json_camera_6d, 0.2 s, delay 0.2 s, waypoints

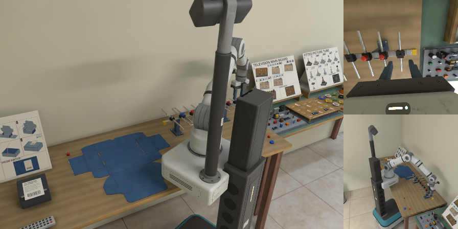R 429 -113 1936, -2 87 50, 88 -22 43, 44. Base. Camera 1003, 2 -87 -49
{"arm": {"position": [0.429, -0.113, 1.936], "rotation": [-0.484, -0.448, 0.752, 0.875, -0.224, 0.429], "gripper": 0.044}, "base": [0.000, 0.000, 0.000]}

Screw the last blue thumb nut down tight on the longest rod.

{"arm": {"position": [0.451, -0.103, 1.891], "rotation": [-0.483, -0.447, 0.753, 0.875, -0.220, 0.431], "gripper": 0.046}, "base": [0.001, 0.000, 0.000]}
